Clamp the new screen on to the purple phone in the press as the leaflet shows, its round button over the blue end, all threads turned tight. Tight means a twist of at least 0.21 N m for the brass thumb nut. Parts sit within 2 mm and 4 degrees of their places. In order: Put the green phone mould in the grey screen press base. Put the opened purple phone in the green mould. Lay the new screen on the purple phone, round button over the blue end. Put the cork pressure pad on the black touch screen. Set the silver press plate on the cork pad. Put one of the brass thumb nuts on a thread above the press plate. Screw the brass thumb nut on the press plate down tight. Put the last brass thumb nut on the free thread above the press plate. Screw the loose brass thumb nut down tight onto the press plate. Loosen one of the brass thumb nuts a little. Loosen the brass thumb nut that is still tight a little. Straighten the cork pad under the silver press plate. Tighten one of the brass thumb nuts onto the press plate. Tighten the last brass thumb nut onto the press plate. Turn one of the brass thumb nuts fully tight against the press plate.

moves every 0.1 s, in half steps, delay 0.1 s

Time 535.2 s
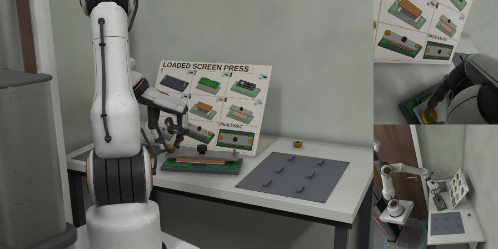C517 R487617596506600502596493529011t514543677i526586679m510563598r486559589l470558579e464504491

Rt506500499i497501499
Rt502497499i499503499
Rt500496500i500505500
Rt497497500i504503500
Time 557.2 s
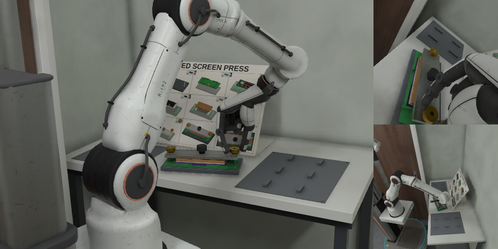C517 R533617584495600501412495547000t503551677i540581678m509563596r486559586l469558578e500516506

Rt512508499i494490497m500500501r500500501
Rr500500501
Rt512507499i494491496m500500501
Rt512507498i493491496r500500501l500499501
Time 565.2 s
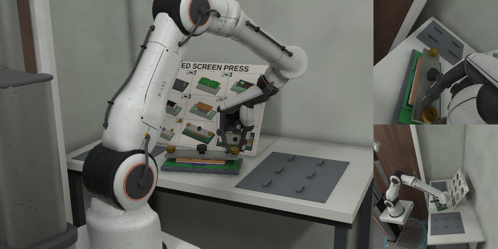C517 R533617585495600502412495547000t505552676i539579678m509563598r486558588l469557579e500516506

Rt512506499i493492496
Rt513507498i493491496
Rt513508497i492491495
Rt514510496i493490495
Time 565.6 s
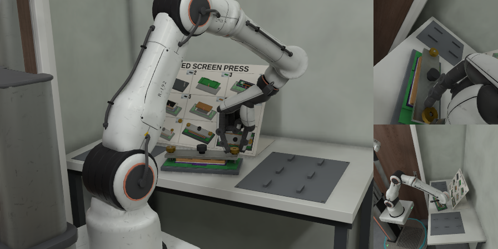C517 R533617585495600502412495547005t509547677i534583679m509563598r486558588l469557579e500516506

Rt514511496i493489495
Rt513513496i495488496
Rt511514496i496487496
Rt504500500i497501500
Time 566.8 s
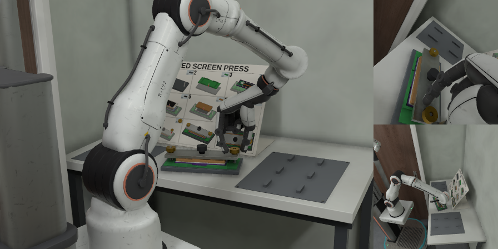C517 R533617585495600502412495547006t502547677i541584678m509563598r486558588l469557579e500516506

Rt510513498i493487496
Rt512508500i494489497
hold
Rt512507499i494490496
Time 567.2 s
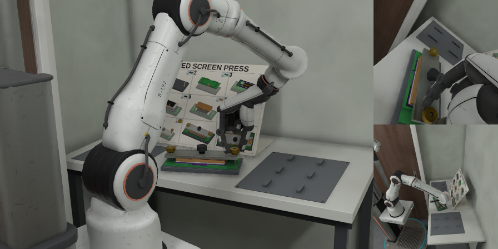C517 R533617585495600502412495547000t505551677i538581679m509563598r486558588l469557579e500516506

Rt513507498i493490496
Rt514508497i492490495
Rt515509497i492490495
Rt515510497i493489495
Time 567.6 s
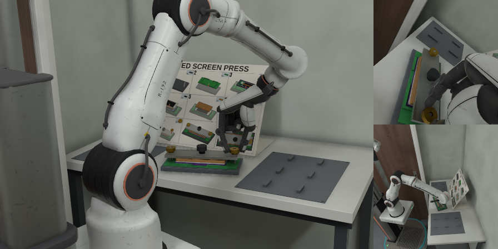C517 R533617585495600502412495547006t510547677i533585679m509563598r486558588l469557579e500516506

Rt514512496i494488495
Ri496487496
Rt504499500i496500500
Rt502497500i498503500
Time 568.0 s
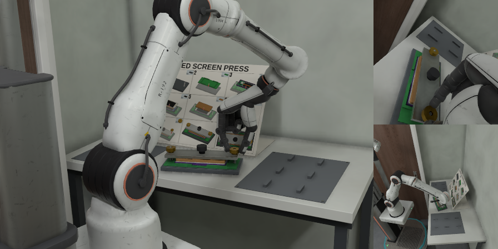C517 R533617585495600502412495547011t520544677i523588678m509563598r486558588l469557579e500516506

Rt502495500i500504500
Rt499497500i503503500
Rt491500500i509500500
Rt484505500i514495500
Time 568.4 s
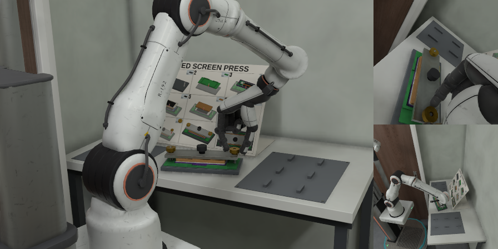C517 R533617585495600502412495547017t518539677i527591678m509563598r486558588l469557579e500516506

Rt483509500i515492500
Rt490510499i509491499
Rt501511499i501490498
Rt509512499i495488497
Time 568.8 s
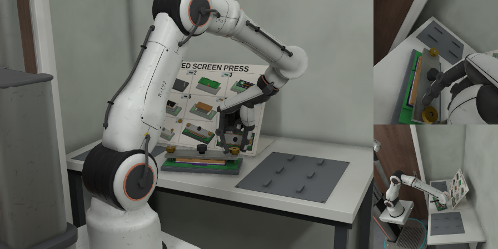C517 R533617585495600502412495547003t502549676i541582678m509563598r486558588l469557579e500516506

Rt511512499i493487497
Rt511507500i494491497
Rt511506499i494491496
Rt512507499i493492496
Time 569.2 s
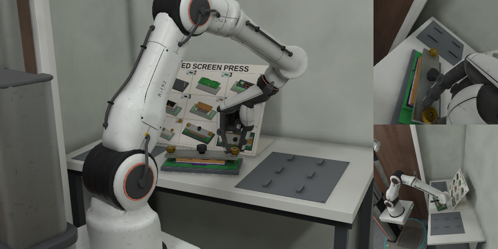C517 R533617585495600502412495547000t506551677i537581678m509563598r486558588l469557579e500516506

Rt513507498i493491496
Rt514508497i493491496
Rt514510496i493490495
Rt513511496i493489495
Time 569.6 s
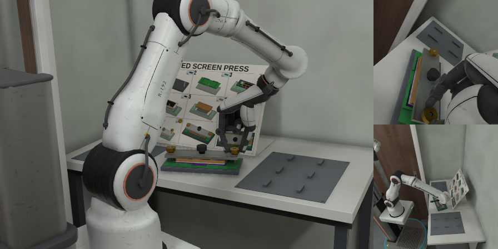C517 R533617585495600502412495547007t512546677i531585679m509563598r486558588l469557579e500516506

Rt512513496i494488495
Rt511514496i497487496
Rt504499500i498502500
Rt502496500i500505500
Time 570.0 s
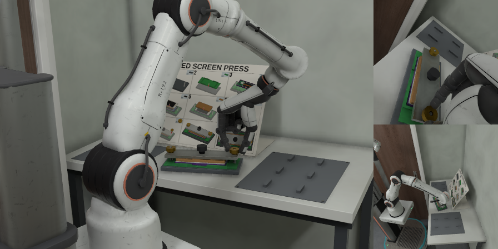C517 R533617585495600502412495547012t520543677i522588678m509563598r486558588l469557579e500516506

Rt500496500i501504500
Rt494499500i506502500
Rt487503500i513497500
Rt483508500i516493500
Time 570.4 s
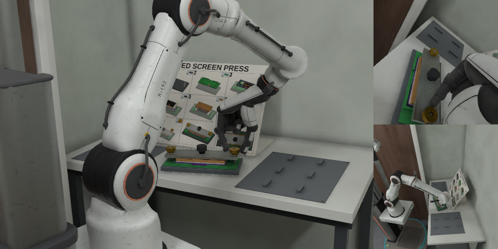C517 R533617585495600502412495547016t514540677i530591678m509563598r486558588l469557579e499516506

Rt487510500i512491500
Rt496510499i504491499
Rt506512499i497489498
Rt511513498i493487496
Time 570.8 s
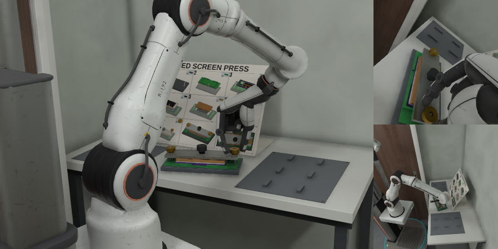C517 R533617585495600502412495547000t503551677i540580678m509563598r486558588l469557579e500516506

Rt512508500i494490497
Rt512507499i494491496
Rt512507499i493491497
Rt513507498i493491496
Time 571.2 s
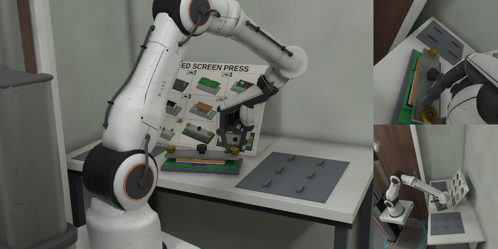C517 R533617585495600502412495547002t506550677i537582678m509563598r486558588l469557579e500516506

Rt514508497i492490495
Rt515510497i493490495
Rt515511496i493489495
Rt513513497i494487496
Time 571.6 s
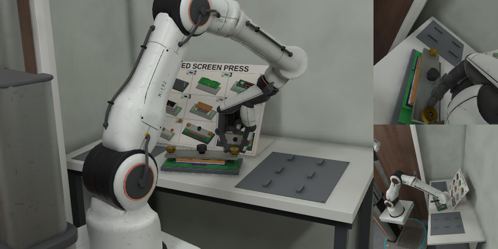C517 R533617585495600502412495547009t513545677i529586678m509563598r486558588l469557579e500516506

R499498496t511514496
Rt504499500i497500500
Rt502496500i500503500
Rt501495499i500504499
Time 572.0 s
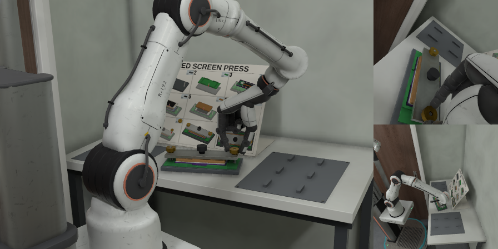C517 R533617585495600502412495547014t520542677i522589679m509563598r486558588l469557579e500516506

Rt497497499i504503499
Rt489501500i510499500
Rt484506500i516494500
Rt485510500i515491500
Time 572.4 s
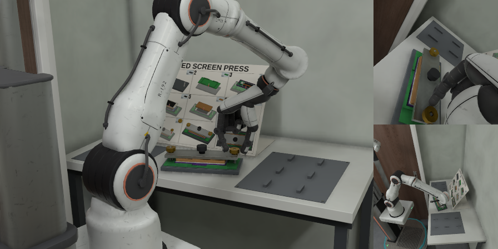C517 R533617584495600502412495547014t510541677i533589678m509563598r486558588l469557579e500516506

Rt492510500i507491500
Rt502511500i499490499
Rt509513499i493487497
Rt510512498i493487496
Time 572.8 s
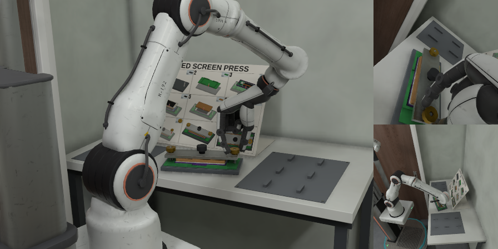C517 R533617585495600501412495547000t504552677i540580678m509563598r486558588l469557579e500516506

Rt511507499i494491496
Rt512506499i494491496
Rt513506499i494491496
Rt513508498i493491496
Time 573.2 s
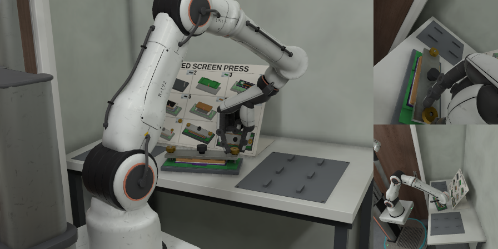C517 R533617585495600502412495547003t508549677i536582679m509563598r486558588l469557579e500516506

Rt513509497i492490495
Rt514510496i492490495
Rt513511496i493488495
Rt512513496
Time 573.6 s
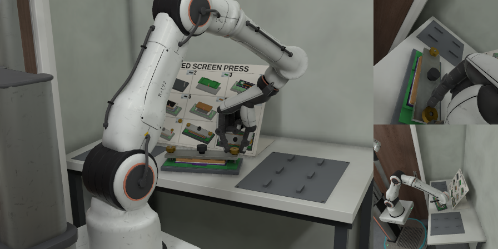C517 R533617585495600502412495547009t515545677i527586678m509563598r486558588l469557579e500516506

Rt510514496i498487496
Rt503498500i498503500
Rt502496500i499505500
Rt499496500i502504500
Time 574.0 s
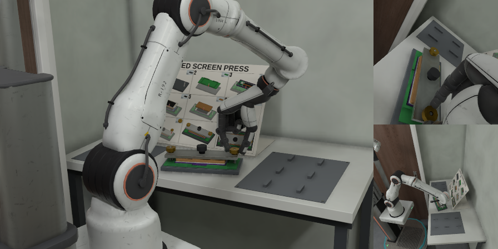C517 R533617585495600502412495547014t521541677i522589678m509563598r486558588l469557579e500516506

Rt492499500i508501500
Rt485504500i514497500
Rt483508500i516492500
Rt489510500i511491500
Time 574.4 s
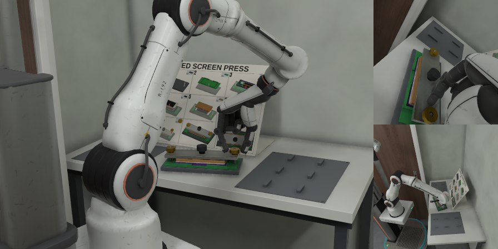C517 R533617584495600502412495547014t509542677i534589678m509563598r486558588l469557579e500516506

Rt499510499i502490499
Rt507512499i495488497
Rt511513498i493487496
Rt512508500i494491497
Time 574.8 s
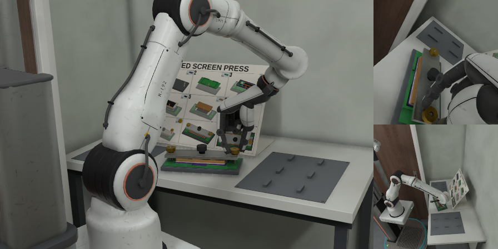C517 R533617585495600501412495547000t504551677i540580678m509563598r486558588l469557579e500516506

Rt512507499i494491497
Ri493491496
Rt513507498i493491496
Rt514508497i492491495
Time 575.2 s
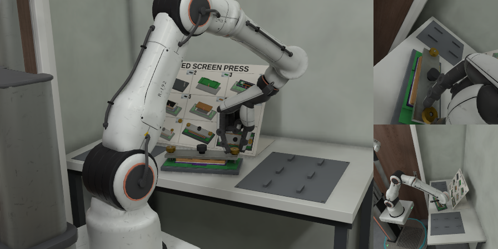C517 R533617585495600502412495547003t507549677i536582679m509563598r486558588l469557579e500516506

Rt515510496i493490495
Rt515512496i493489495
Rt513513496i494487496
Rt511514496
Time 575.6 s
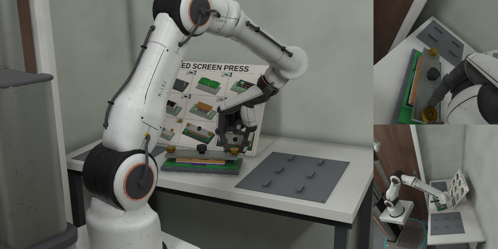C517 R533617585495600502412495547010t516544677i526587678m509563598r486558588l469557579e500516506

Rt504499500i498501500
Rt502496500i500503500
Rt501496500i501504500
Rt495498500i505502500
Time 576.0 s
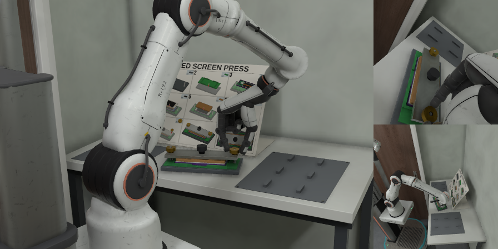C517 R533617585495600502412495547015t521541677i523590678m509563598r486558588l469557579e500516506

Rt488502500i512498500
Rt483507500i516494500
Rt485509499i513491499
Rt494510500i505491499
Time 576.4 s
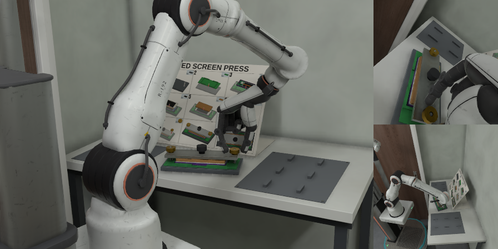C517 R533617584495600502412495547011t506543677i538587679m509563598r486558588l469557579e500516506

Rt504511499i497489498
Rt510513499i493487497
Rt512508500i494490497
Ri494490497
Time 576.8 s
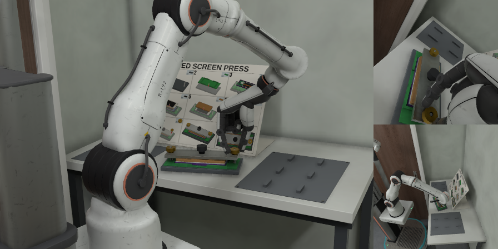C517 R533617584495600502412495547000t505551677i538581678m509563598r486558588l469557579e500516506

Rt512507499i494491496
Rt512508498i493491496
Rt513508497i493490495
Rt513509496i493490495
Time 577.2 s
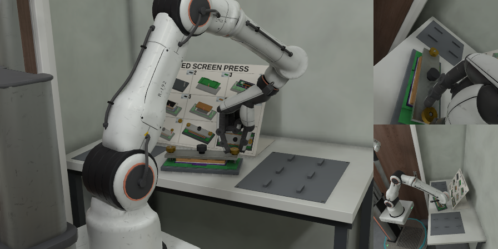C517 R533617585495600502412495547006t510547677i533584679m509563598r486558588l469557579e500516506

Rt513511496i493489495
Rt513512496i494488495
Ri495487496
Rt505499500i497500500
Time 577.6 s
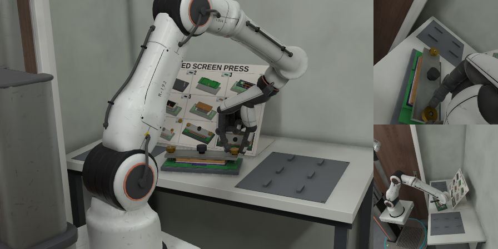C517 R533617585495600502412495547010t518544677i525587678m509563598r486558588l469557579e500516506

Rt503497500i499503500
Rt501495500i500504500
Rt498497500i503503500
Rt490500500i509501500
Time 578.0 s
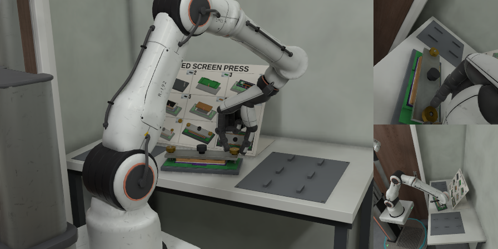C517 R533617584495600502412495547016t521540677i523590678m509563598r486558588l469557579e500516506

Rt484505500i515496500
Rt483509500i515492500
Rt491510499i509491499
Rt500511499i500490498
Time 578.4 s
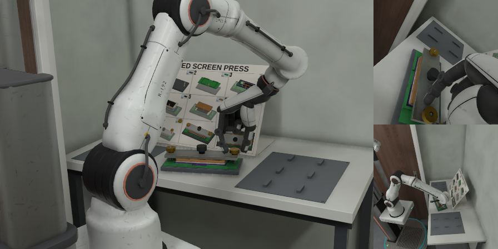C517 R533617585495600502412495547006t502547677i541584678m509563598r486558588l469557579e500516506

Rt508512499i494488497
Rt511512499i493487497
Rt511507499i494491497
Rt512507499
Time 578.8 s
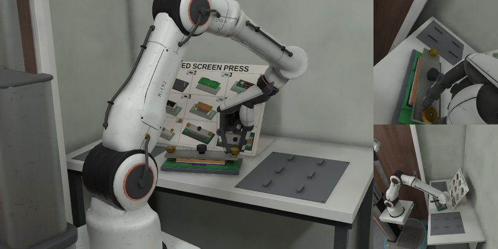C517 R533617584495600502412495547000t505552677i538580678m509563598r486558588l469557579e500516506

Rt513507498i494492496
Rt513508498i493491496
Rt514508497i492491495
Rt515510497i493490496
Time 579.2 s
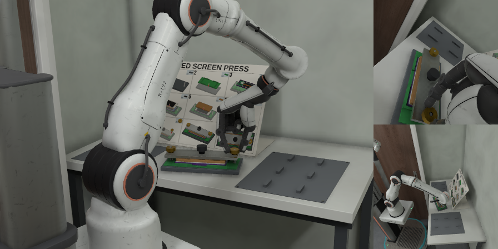C517 R533617585495600502412495547007t510546677i532585678m509563598r486558588l469557579e500516506

Rt514512496i494489495
Rt513513496i495487496
Ri497487496
Rt504499500i498501500
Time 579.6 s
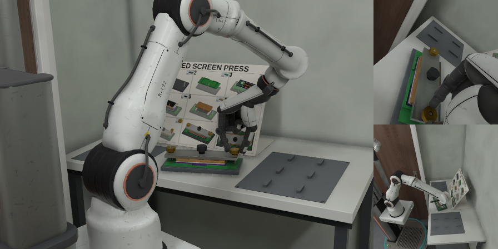C517 R533617585495600502412495547011t519543677i523587678m509563598r486558588l469557579e500516506

Rt502496500i500504500
Rt500496500i501504500
Rt494498500i506502500
Rt487503500i513497500
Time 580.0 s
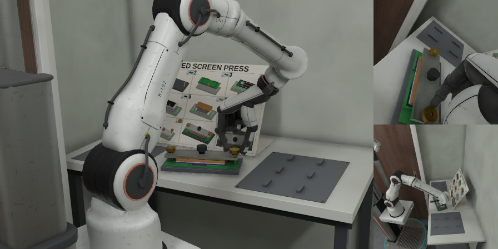C517 R533617584495600502412495547017t519539677i525591678m509563598r486558588l469557579e500516506

Rt483508500i516493500
Rt487510499i512491499
Rt497510500i504491499
Rt506511499i496489498
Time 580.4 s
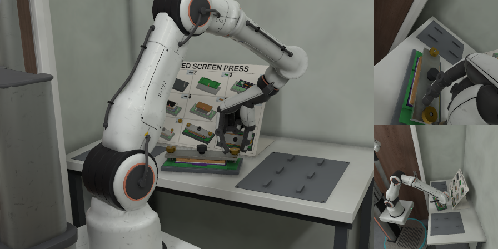C517 R533617584495600502412495547003t502549676i541582678m509563598r486558588l469557579e500516506

Rt511513499i493487497
Rt512508499i494490497
Ri494490496
Rt512507499i493490496
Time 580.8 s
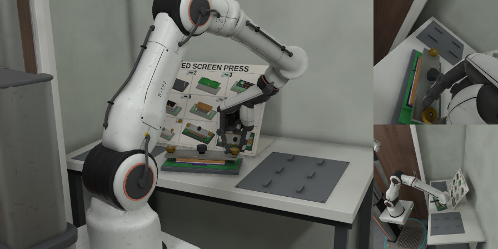C517 R533617585495600502412495547000t505550677i539581679m509563598r486558588l469557579e500516506

Rt513508498i493490496
Rt513509497i493490495
Rt513510496i492489495
Rt513511496i493488495
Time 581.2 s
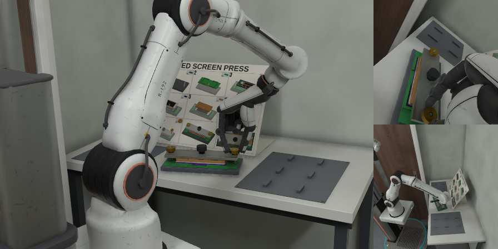C517 R533617585495600502412495547008t513546677i530586679m509563598r486558588l469557579e500516506

Rt512512496i494487495
Rt510514496i497487496
Rt503499500i497501500
Rt501497500i499504500
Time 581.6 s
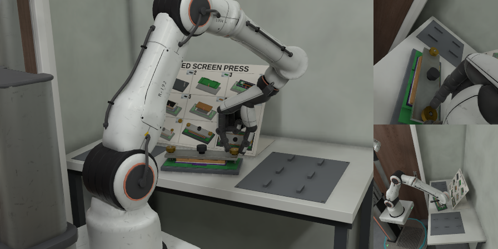C517 R533617585495600502412495547011t520543677i522588678m509563598r486558588l469557579e500516506

Rt501495500i500505500
Rt497497500i504503500
Rt489501500i510499500
Rt483506500i515494500
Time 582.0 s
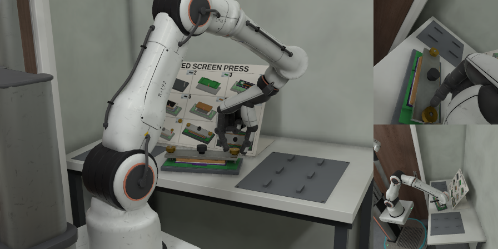C517 R533617584495600502412495547018t519539677i525592678m509563598r486558588l469557579e500516506

Rt484509500i514491500
Rt493510499i508491499
Rt503511499i500490498
Rt510513499i494488497
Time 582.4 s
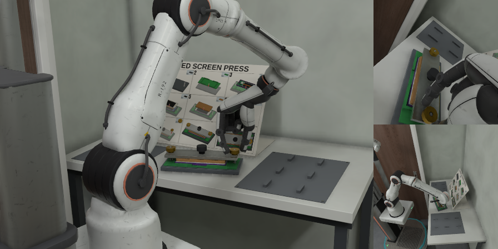C517 R533617585495600502412495547002t502549676i541582678m509563598r486558588l469557579e500516506

Rt510512498i493488496
Rt511507500i494491497
Rt511506499i494491496
Rt513506498i494492496
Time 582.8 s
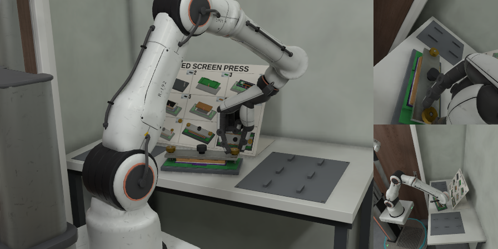C517 R533617584495600502412495547000t505551677i538581678m509563598r486558588l469557579e500516506

Rt514507498i493491496
Rt514508497i492491496
Rt514510497i492490496
Rt513512496i493489495
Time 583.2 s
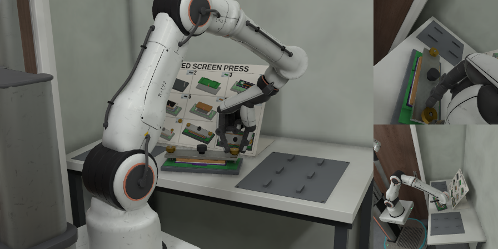C517 R533617585495600502412495547008t512545677i530585679m509563598r486558588l469557579e500516506

Rt512514496
Ri498487496
Rt503498500i498502500
Rt502496500i499504500
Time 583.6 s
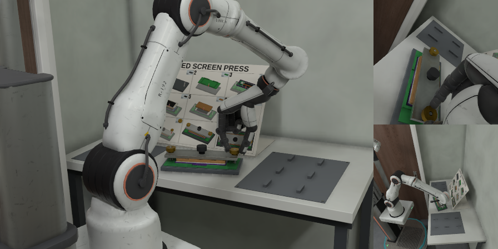C517 R533617585495600502412495547012t520543677i522588678m509563598r486558588l469557579e500516506

Rt500496500i502504500
Rt493499500i508501500
Rt485504500i514497500
Rt483509500i516492500
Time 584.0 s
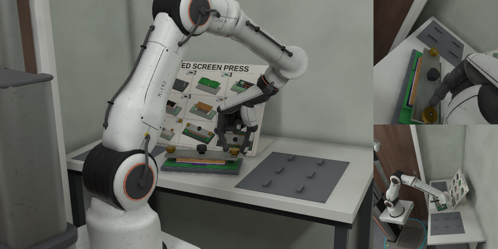C517 R533617584495600502412495547016t513540677i531590678m509563598r486558588l469557579e500516506

Rt489510499i511491499
Rt499510499i502490499
Rt507512499i495488497
Rt510512499i492487497
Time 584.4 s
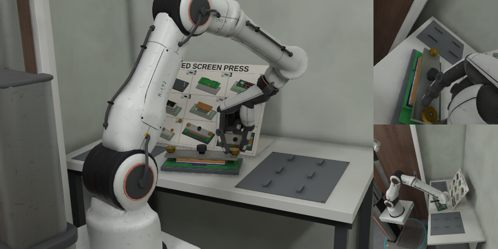C517 R533617585495600502412495547000t503550676i541581678m509563598r486558588l469557579e500516506

Rt512508500i494490497
Ri494490496
Rt513508499i494491496
Rt514508498i493491496
